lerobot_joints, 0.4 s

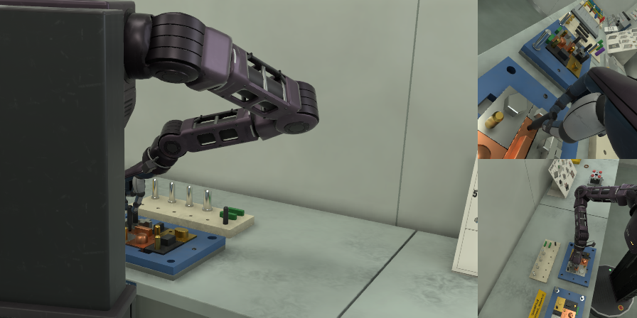R joints 62 43 -104 121 32 -37 32, 356 -2 911, 4 7 -100, 39 92 7, 2, tips 13 30 105, 14 51 105, 6 37 56, -8 35 50, -18 34 45. Torso joints 779. Base. Camera -949 -392 1371, 96 11 -25, 13 -99 3
{"j1.pos": 61.8, "j2.pos": 42.7, "j3.pos": -103.8, "j4.pos": 121.1, "j5.pos": 32.4, "j6.pos": -37.0, "j7.pos": 31.8, "grip.pos": 2, "thumb_x.pos": 13.0, "thumb_y.pos": 29.9, "thumb_z.pos": 104.5, "index_x.pos": 13.5, "index_y.pos": 50.7, "index_z.pos": 105.3, "middle_x.pos": 5.6, "middle_y.pos": 37.4, "middle_z.pos": 56.1, "ring_x.pos": -8.4, "ring_y.pos": 34.6, "ring_z.pos": 50.3, "little_x.pos": -17.6, "little_y.pos": 34.0, "little_z.pos": 45.1, "t1.pos": 778.6, "forward.pos": 0.0, "left.pos": 0.0, "turn_left.pos": 0.0}

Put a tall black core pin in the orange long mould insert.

{"j1.pos": 60.4, "j2.pos": 42.2, "j3.pos": -103.8, "j4.pos": 119.5, "j5.pos": 31.3, "j6.pos": -36.1, "j7.pos": 31.6, "grip.pos": 0, "thumb_x.pos": 13.6, "thumb_y.pos": 34.5, "thumb_z.pos": 103.3, "index_x.pos": 14.1, "index_y.pos": 46.3, "index_z.pos": 104.1, "middle_x.pos": 5.6, "middle_y.pos": 37.1, "middle_z.pos": 55.7, "ring_x.pos": -8.4, "ring_y.pos": 34.6, "ring_z.pos": 50.5, "little_x.pos": -17.8, "little_y.pos": 34.0, "little_z.pos": 44.6, "t1.pos": 778.6, "forward.pos": 0.0, "left.pos": 0.1, "turn_left.pos": 0.0}
